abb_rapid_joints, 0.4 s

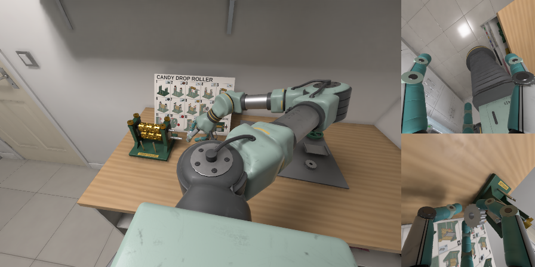R joints 86 138 -107 120 -93 45 141, 165 -591 89, 57 0 -82, 82 0 57, 37, tips 0 -22 144, 27 11 146, -27 10 145. L joints 129 10 -94 75 -99 128 -68, 453 10 432, 0 0 -100, 0 -100 0, 142, tips 0 82 147, 71 -41 147, -71 -41 147. Torso joints 401. Base. Head -80 42. Camera 38 -86 582, 13 -73 -67, -98 -18 0
T_ROB_R: MoveAbsJ [85.8,138.5,-106.6,120.2,-93.4,45.4,141.4], vmax, fine, tool0;
T_ROB_R: g_MoveTo 37.0;
T_ROB_R: Set_thumb [0.0,-21.7,143.6];
T_ROB_R: Set_index [26.7,10.5,145.6];
T_ROB_R: Set_middle [-27.2,10.2,145.4];
T_ROB_L: MoveAbsJ [128.8,10.2,-93.9,74.9,-99.5,128.4,-68.4], vmax, fine, tool0;
T_ROB_L: g_MoveTo 142.1;
T_ROB_L: Set_thumb [0.0,82.0,146.6];
T_ROB_L: Set_index [71.1,-41.0,146.5];
T_ROB_L: Set_middle [-71.1,-41.0,146.5];
Set_torso [400.7];
Set_base [0.0,0.0,0.0];
Set_head [-79.9,42.1];

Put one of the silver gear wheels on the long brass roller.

T_ROB_R: MoveAbsJ [88.2,137.6,-111.6,118.9,-95.6,42.7,142.0], vmax, fine, tool0;
T_ROB_R: g_MoveTo 22.3;
T_ROB_R: Set_thumb [0.0,-20.8,143.2];
T_ROB_R: Set_index [15.1,8.5,141.5];
T_ROB_R: Set_middle [-14.8,8.4,141.6];
T_ROB_L: MoveAbsJ [128.9,10.2,-94.0,74.8,-99.4,128.5,-68.6], vmax, fine, tool0;
Set_torso [399.7];
Set_base [0.1,0.0,0.0];
Set_head [-79.8,42.1];
